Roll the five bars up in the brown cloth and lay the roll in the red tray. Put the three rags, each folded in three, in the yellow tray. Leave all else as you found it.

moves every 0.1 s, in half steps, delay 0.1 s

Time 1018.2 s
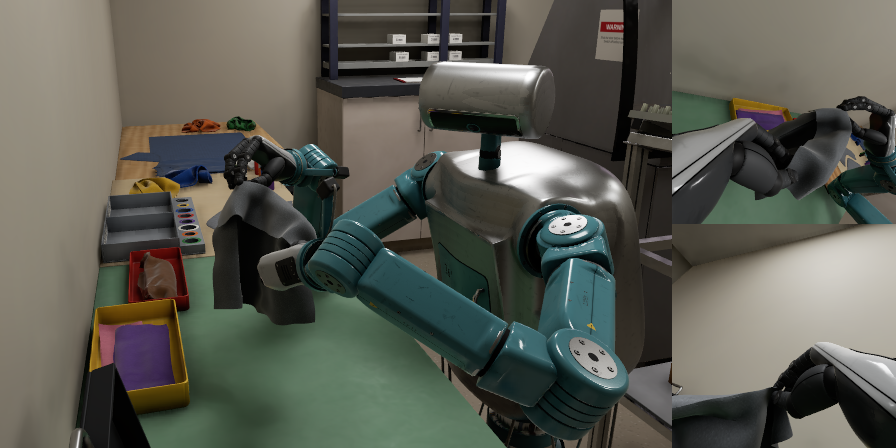C519 R461570502465539415447417483000t516543623i520556625m504553624e490631590 L485589474518525595591460494000t516461624i522446625m504447624e562602407

R496514509496502476500 L493470489468494512500
R498516509494502477500 L492470494466494514500
R500516508494502477500e503504503 L493470496466494514500
R499516506494502477500e497496515 L493470496468494512500
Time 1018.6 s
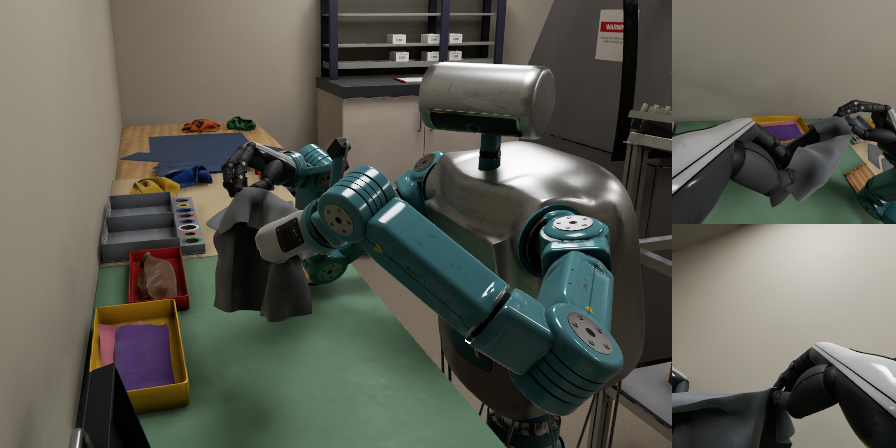C519 R461573504472541413433427487000t516543623i520556625m504553624e491633589 L483583471510549587595469507000t516461623i522446625m504446625e559594408

R498516507494502477500e498498511 L491468498468494512500
R498516507494500477500 L489468498468494512500
R499516506494500475500 L489470498468494512500
R499516506496502474500 L491470498468494514500
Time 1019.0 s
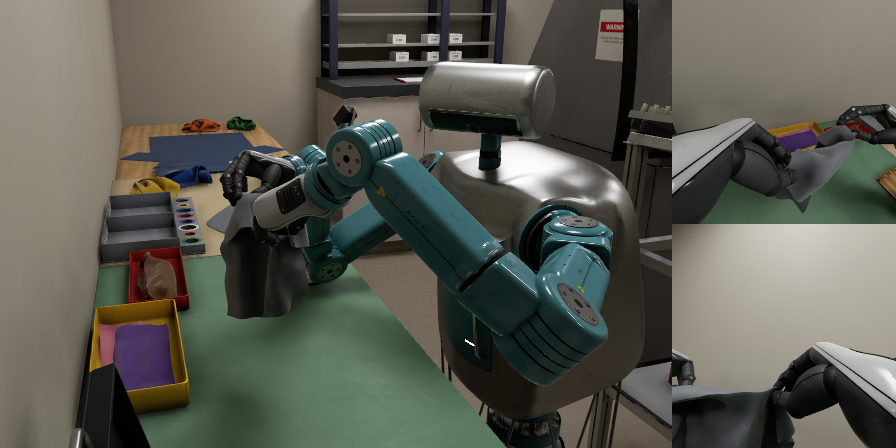C519 R461577505478542412421439491000t516543623i520556625m504553624e491633590 L481578470501569573597480517000t516461623i522446625m504446625e555586409

R499516506496502476500e501502504 L492470500468494514500
R499518506494502477500e500502508 L492470502466494512500
R499518506494502477500e500500510 L491470504466494512500
R500518502494502477500e503502503 L490474509468494514500
